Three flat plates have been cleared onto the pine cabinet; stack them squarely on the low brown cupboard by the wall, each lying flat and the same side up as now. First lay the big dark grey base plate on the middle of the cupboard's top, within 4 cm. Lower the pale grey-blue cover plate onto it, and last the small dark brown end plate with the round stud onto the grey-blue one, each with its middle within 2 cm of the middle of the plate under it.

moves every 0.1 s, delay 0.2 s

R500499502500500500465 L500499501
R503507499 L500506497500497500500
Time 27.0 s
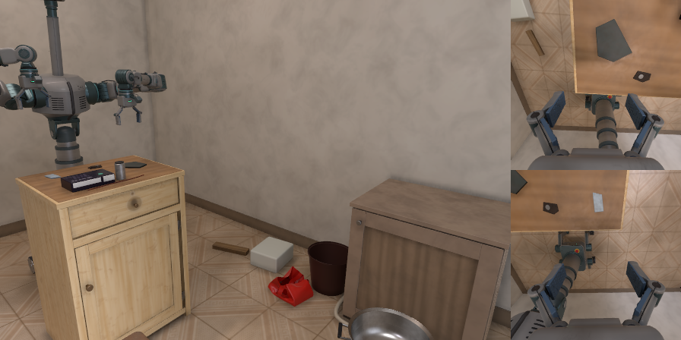C516 R269537622500600500437500423096e194498601 L350560670500600501436500423096e365515748

R507520494500499500500 L500518490500492500500
R511533490500498500500 L500530482500487500500
R514541487500498500500 L499539476499484500500
R515545486500498500500e512515493 L499541474499483500500
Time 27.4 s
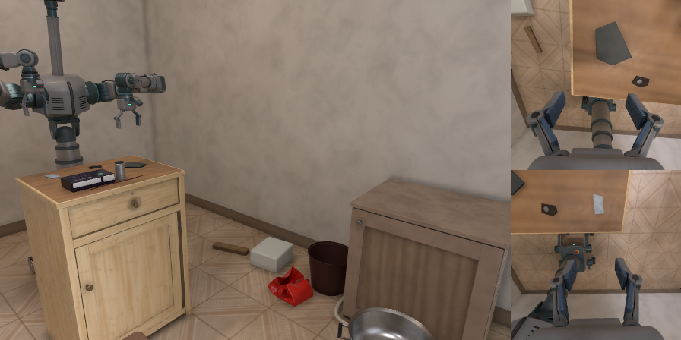C516 R272545620500600500438500422061e196501599 L350568666500600501445501416096e364519743

R515545486499497500500e514513494 L499541475499483500500
R515545487499497499500e515515494 L499535479499485499500
R515545487e515516494 L500528484499488499500
R515545486500498499500e518516495 L500516490499492500500
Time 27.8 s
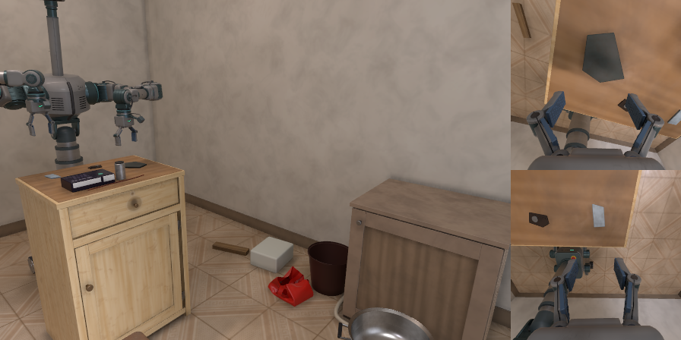C516 R279566613499600500441500419061e201508596 L350585655500600501467501406096e361528733

R515545486499497499500e520515496
R514540488 L500500501
R511529491499499499500
R506517495
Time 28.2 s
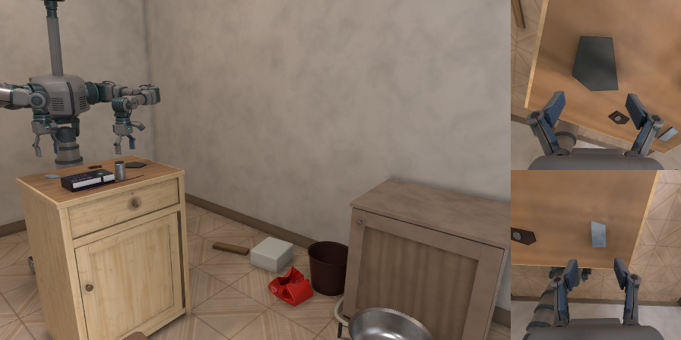C516 R286585607500600500443500418061e208514595 L350590652500600501474500403096e360530731

R502506499
hold
hold
hold
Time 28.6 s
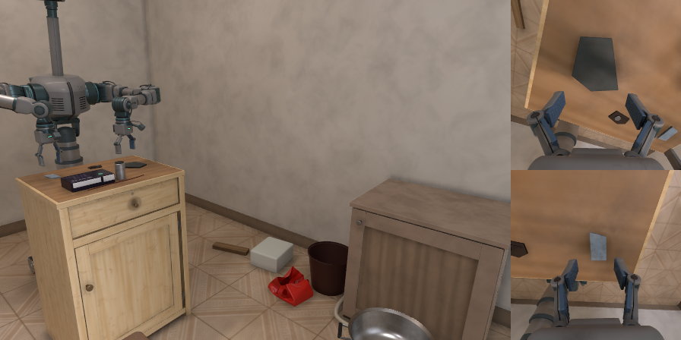C516 R287590605500600500443500418061e210516594 L350590652500600500474500403096e360530731

hold
R500497502 L499498502
R500496502 L499497503
hold
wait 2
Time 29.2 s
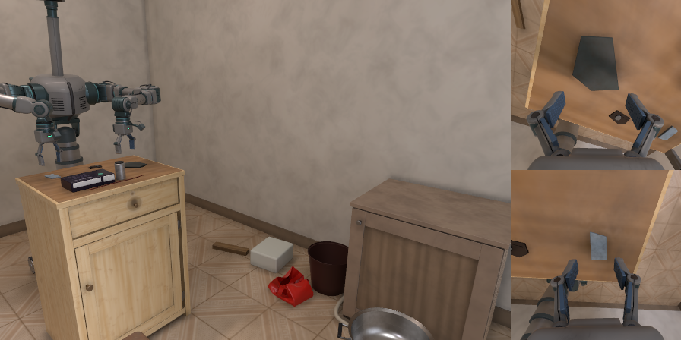C516 R287589605500600500443500418061e210516594 L350589652500600500474500403096e361530731

R501509499500499500500 L509509499
R502518496 L519519497499501500500e497509494
R502521495500499501500 L523526496
R502518497 L521524496499501499500
R501515500500500500500 L513521499500501499500
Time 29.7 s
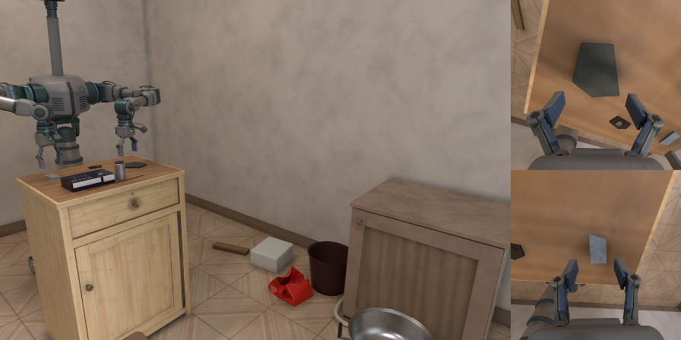C516 R288595604500600500444500417061e212518594 L355595651500600500473500404096e360533730

R500511501 L505515500
R499509501 L499513502
R499509501 L497512502
R500505501 L498507502
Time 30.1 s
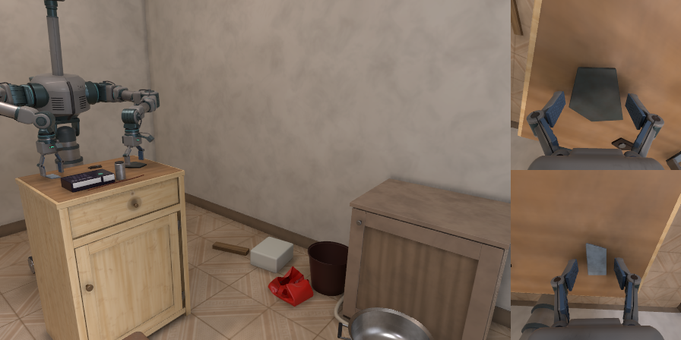C516 R288602603499600500444500417061e213521594 L360604650500600500472500404096e359538729

hold
hold
R500502501 L500501501
R500504501 L500503501
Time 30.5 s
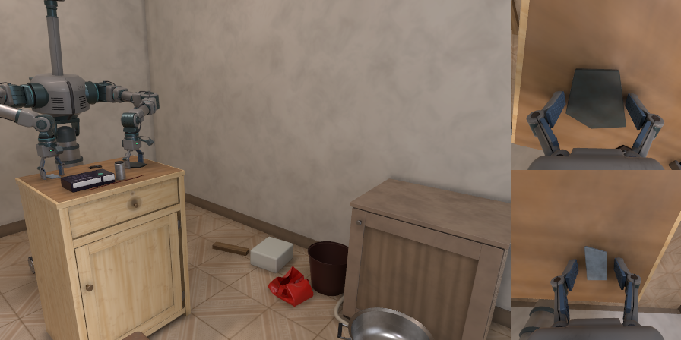C516 R288604603500600500444500417061e214522593 L360607650500600500472500404096e359539729

hold
L500503501
hold
hold
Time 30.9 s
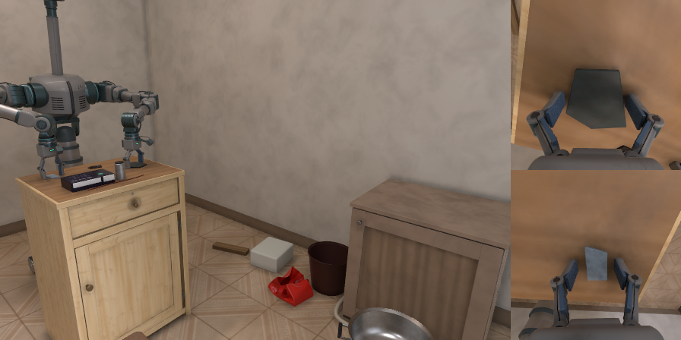C516 R288604603500600500444500417062e214522593 L360607650501600500472500404096e359539729

R499499501 L500499501
R500495501501500500490 L500495501499500501490
R500495501501500500490 L500494501
R499495502500500500472
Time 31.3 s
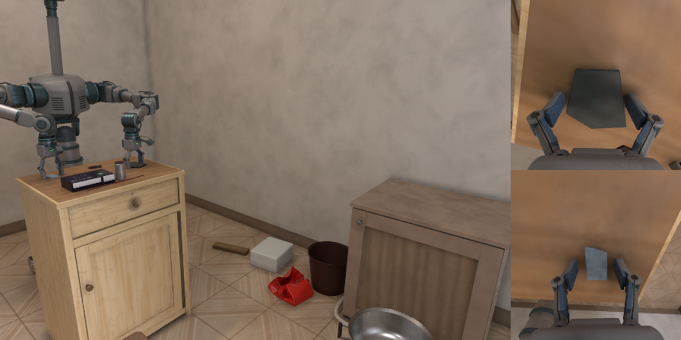C516 R288604603500600500444500417060e214522593 L360607650500600500472500404095e359539729

hold
hold
L500498501500500500496
R500496501 L500496502
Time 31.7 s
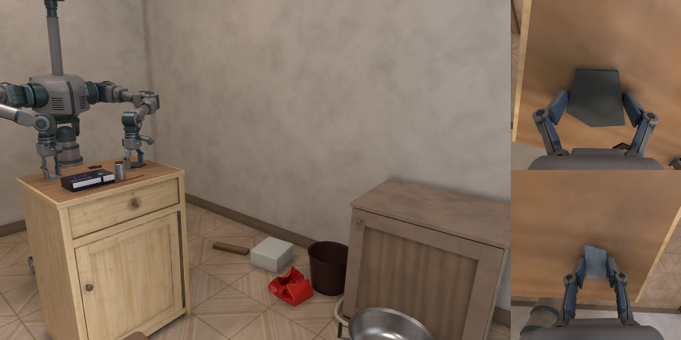C516 R288603603500600501444500417035e213522593 L360606650500600499472499404089e359539729

R500486501500502500500 L499484502
R500473501500506500500 L500470502500499500500
R501463501500512500500 L500456503500497500500e502477502
R501460502500516501500e500483503 L500451508500495500500e503474505
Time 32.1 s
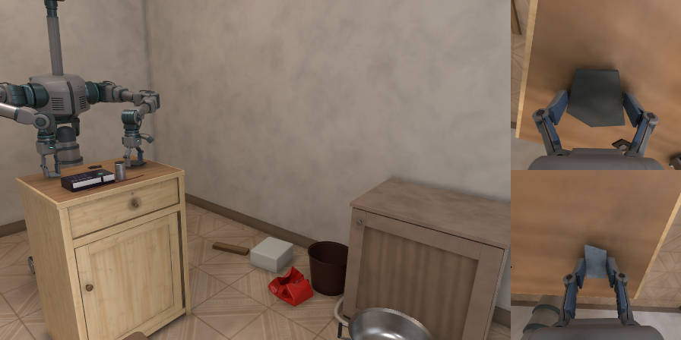C516 R289597603500600501441501419035e212520594 L360600650500600499473499404089e360536730

R504463505500518501500e505482503 L503456522500494500500e508477517
R508470508500519500500 L505466537500494501500
R511479509500519500500 L506477547500494501500
R511486509499519501500 L507484551501494501500
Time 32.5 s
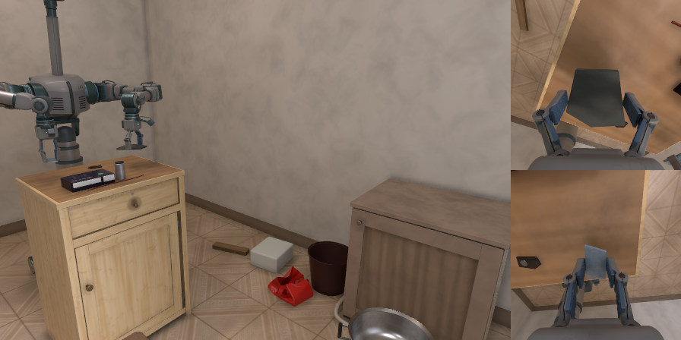C516 R290583604500600501422501437035e212513595 L361582658500600499481499402089e364526739

R512490510500519501500 L507487554501494501500
R513491510500519500500 L506487552501495501500
R513492511500519499500 L505489543501496500500
R514494512500519500500e518493504 L504492532501496500500e501495525
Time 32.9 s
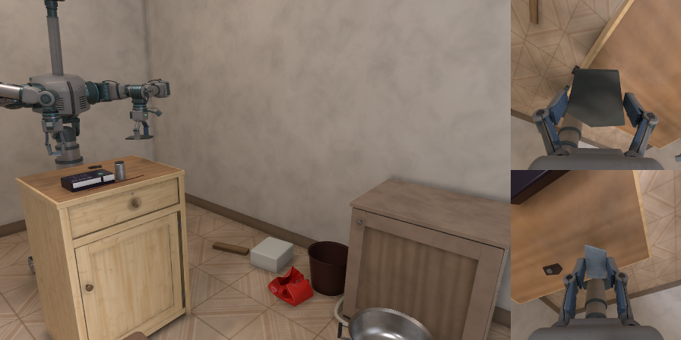C516 R296578608499600501408500462035e218510596 L363576680500600499489499401089e368524761

R514495512500519500500e519492505 L502496517
R514494511499518500500 L500498506
R511495509500515500500
R508495507500511499500
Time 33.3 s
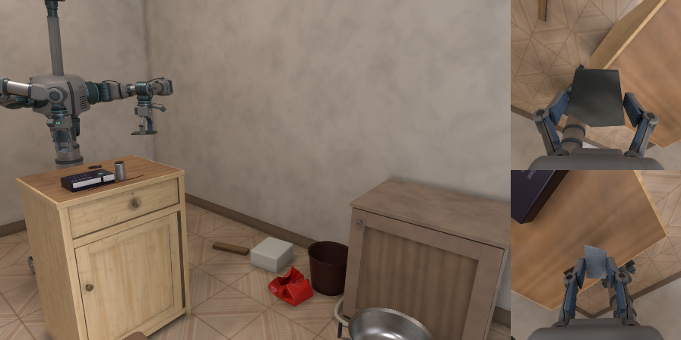C516 R302576613499600500401499489035e224507598 L365574689500600499492499400089e369522768

R504497504500506499500
hold
hold
hold
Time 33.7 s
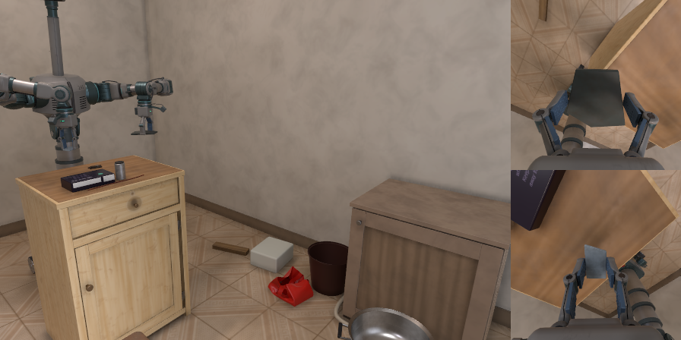C516 R304575615500600501400500500035e227506598 L365574688500600500492499400089e369522768

hold
hold
R498499500
hold
L499498500
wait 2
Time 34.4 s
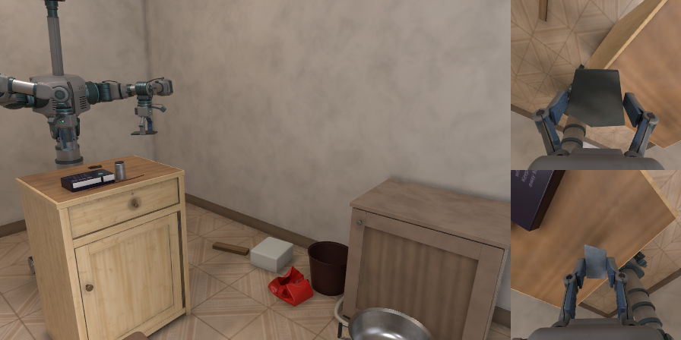C516 R304575615500600501400500500035e227506598 L365574688500600500492500400089e369522768

hold
B499497502
B498492506
B497486510
B497480514
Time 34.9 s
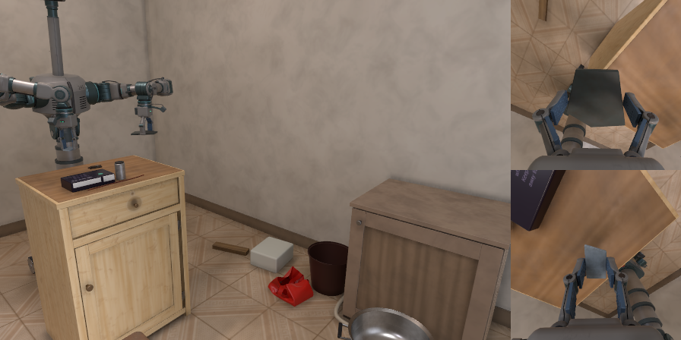C516 R304575615500600501400500499035e226506597 L364574689499600499493499400089e367522768

B496474518
B494469521
B493464525
B493459529
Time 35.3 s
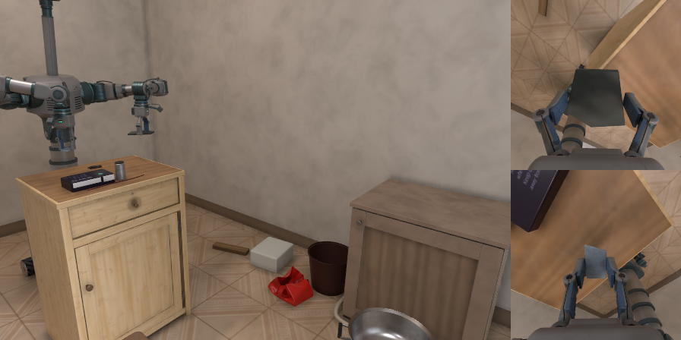C516 R302575611500600501400500494035e225506590 L358574688500600499498499400089e357522767

B492454532
B491450535
B491446538
B491442541
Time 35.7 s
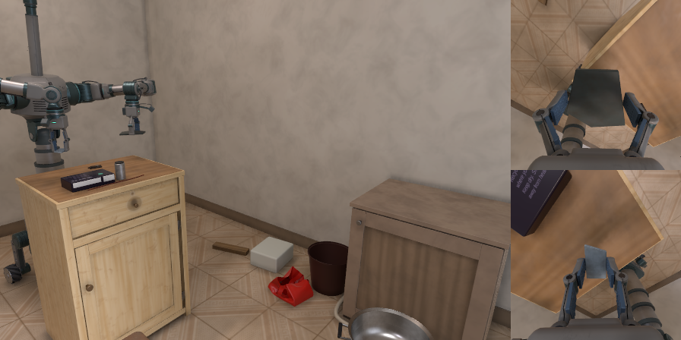C516 R298575605500600501401500484035e223506576 L347574687500600499508499400089e338522765

B490438543
B490435545
B490433547
B489431549
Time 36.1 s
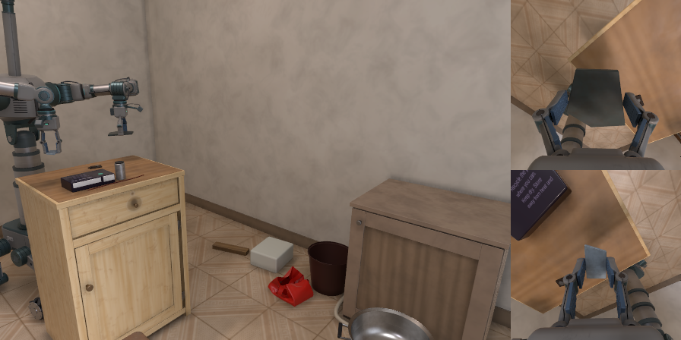C516 R294575595500600501404500472035e224506557 L332574683500600499520499402089e314522760

R499499500 B488428550
B489428550
B489427551
B489427551
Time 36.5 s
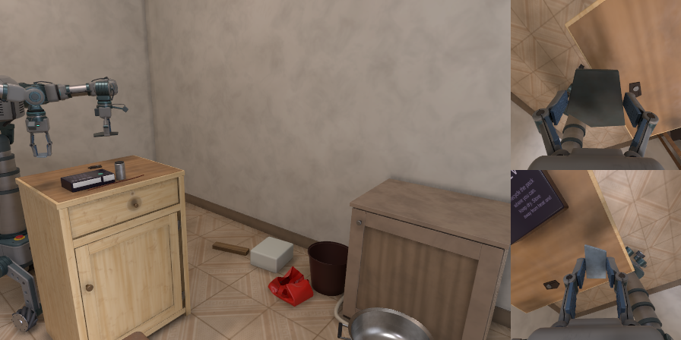C516 R291575584500600500409500458035e227506536 L315574676500600499535499406089e286522750

B488426552
B489427551
B489428550
B489430549
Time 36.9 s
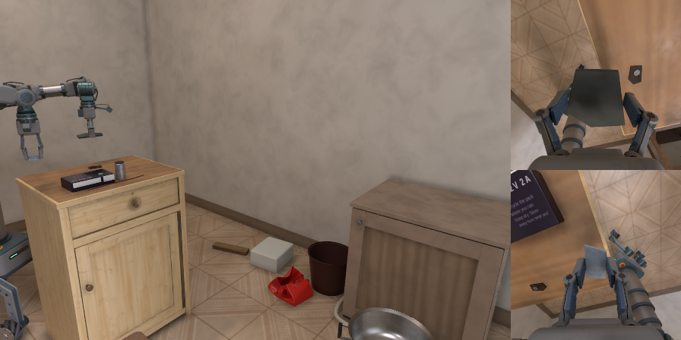C516 R290575572499600500417500444035e234506515 L299574667500600499549499413089e259522735

B489431548
B490434546
B490437544
B490440542
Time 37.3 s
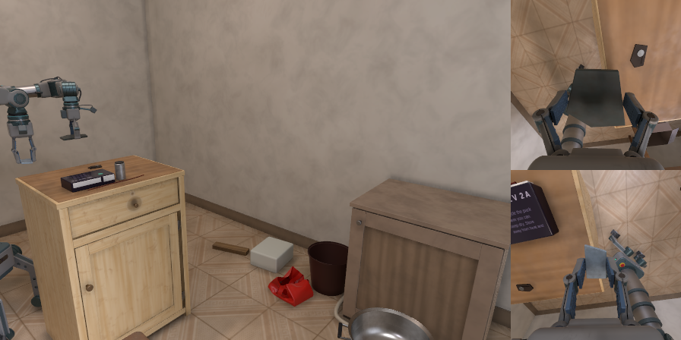C516 R290575560499600501426500433035e244506496 L286574655500600499561499421089e236522718

B491444539
B492448537
L499499501 B492453533
B492457530
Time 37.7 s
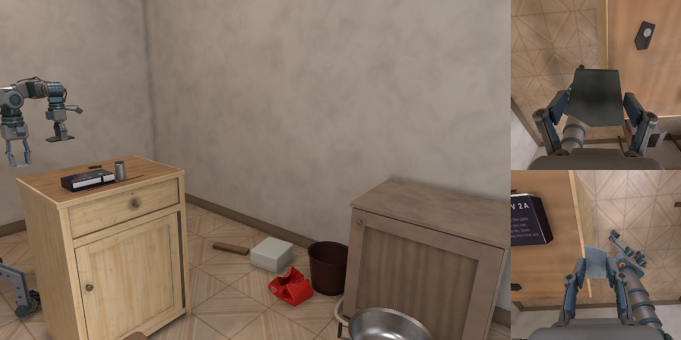C516 R292575550499600501435500424035e254506482 L277574645500600500570500429089e219522701

B493462527
B494467523
B495472519
B496478516
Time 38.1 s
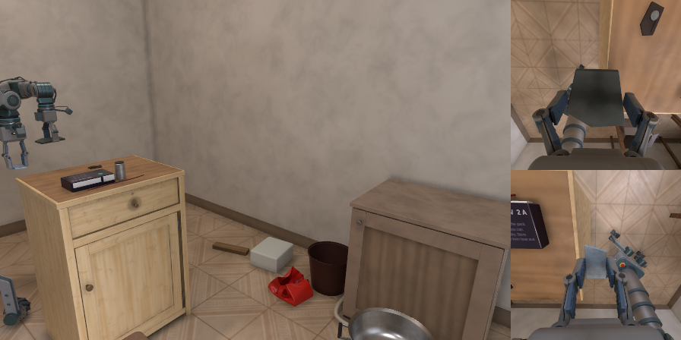C516 R294575544499600501441500419035e261506473 L271574637500600500576500435089e209522688

B497484512
B498490507
B499495503
B501497501
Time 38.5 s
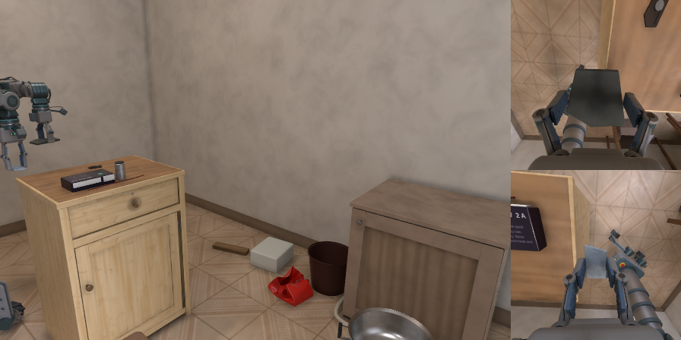C516 R295575541499600501444500417035e265506469 L268574633500600500578500438089e204522682

B502494502
B504489503
B506483505
B508478506
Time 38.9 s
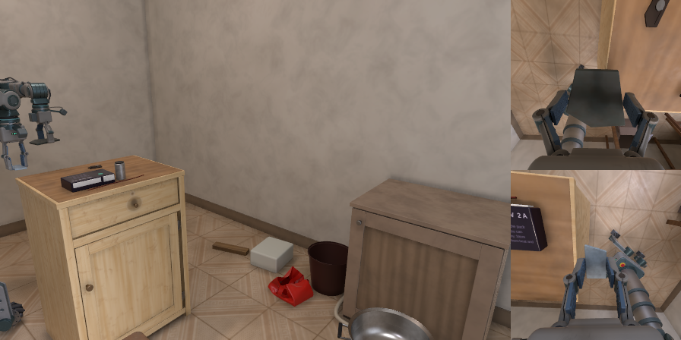C516 R296575542500600500445500417035e267506467 L269575633500600499578499438089e205522680

B510473508
B512468510
B514464511
B516461512
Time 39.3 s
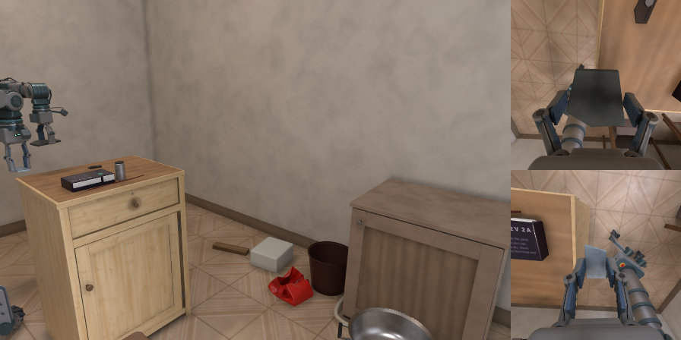C516 R304575534499600500446500416035e276506459 L274574625500600499580499440089e210522671

B517457513
B518452514
B520448516
B522445517
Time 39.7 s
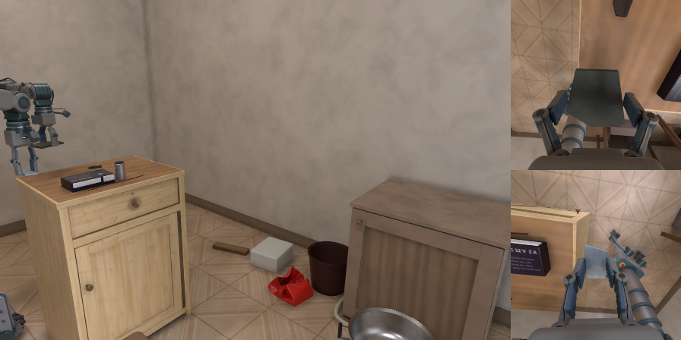C516 R317575524499600500450500414035e292506448 L284574614500600499582499443089e218522657

B523442517
B523440518
B524438519
B526435520
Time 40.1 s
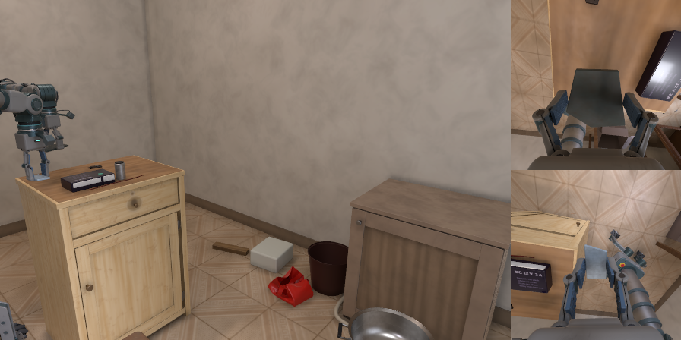C516 R335575511499600500454500411035e313506434 L297574599500600500585500447089e228522639

B526433520
B527431520
B527430521
B527431521
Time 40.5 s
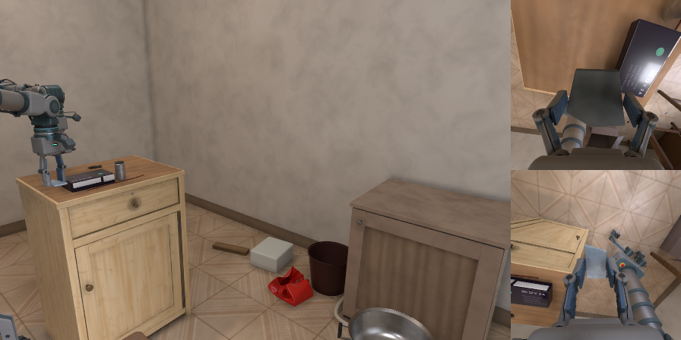C516 R356575498499600500460500408035e340506420 L313574583500600499588499453089e242522619

B527431521
B528430521
B527431521
B527432521
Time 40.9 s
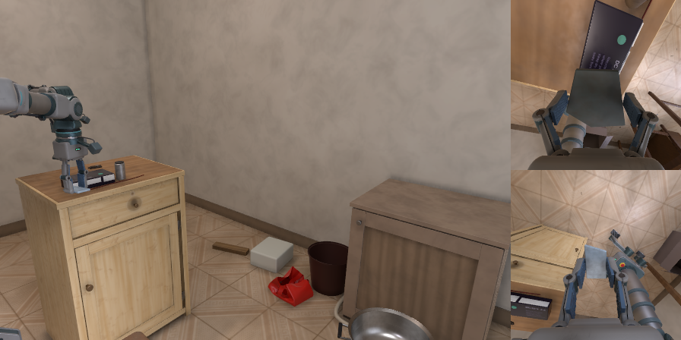C516 R379575485499600500466500406035e368506406 L331574567500600500591499458089e257522599

B526434520
B526435519
B524437519
B523439519
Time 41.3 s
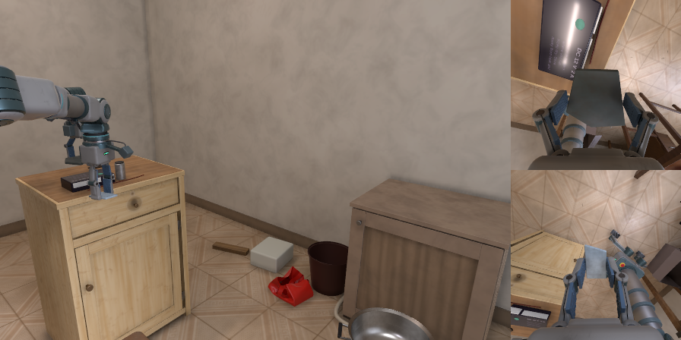C516 R402575473499600500472500404035e396506395 L349574553500600500593500464089e274522580

B523442518
B522446516
B520448515
B518452514
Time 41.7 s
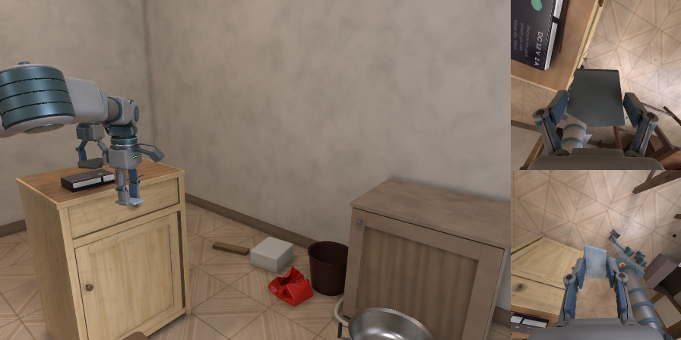C516 R423575465499600500477500403035e421506386 L366574541500600500595500469089e289522564

B517456513
B516460512
B513464511
B511469510
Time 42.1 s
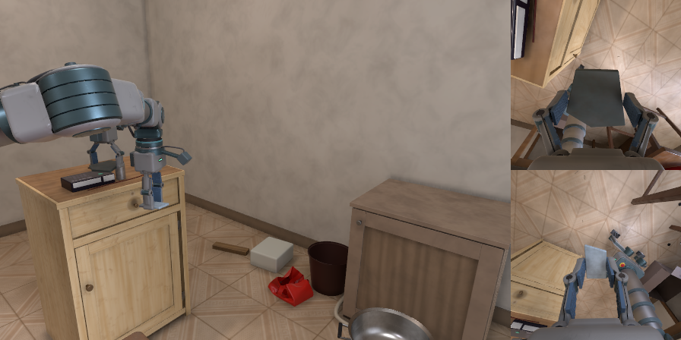C516 R439575459499600500481500402035e440506380 L379574533500600500596500473089e301522553

B510474508
B509479506
B506484505
B504489504
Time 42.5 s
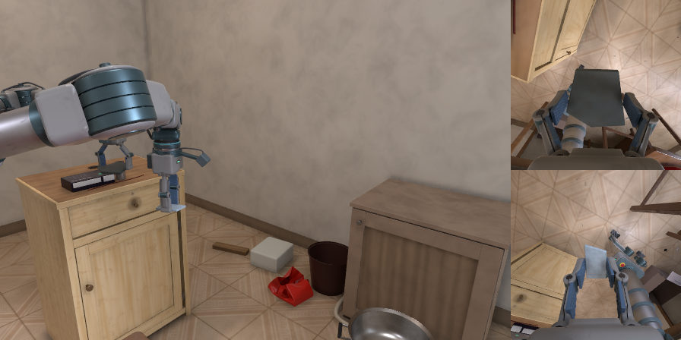C516 R449575456499600500483500401035e452506377 L387574528500600500597500475089e308522547

B502494502
B502498500
B506500496
B512501493
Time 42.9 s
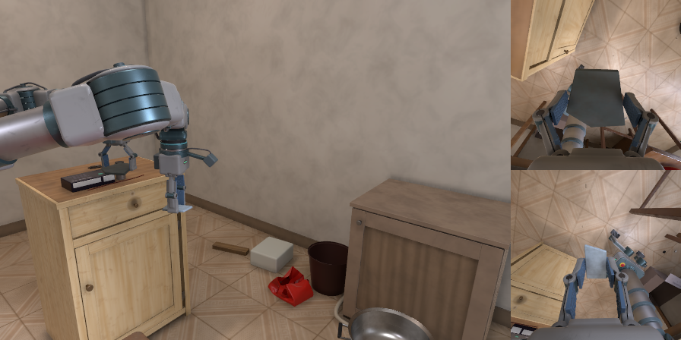C516 R452575455499600500484500401035e455506377 L389574527500600500597500476089e310522545

B520501489
B527502485
B533502481
B539503478
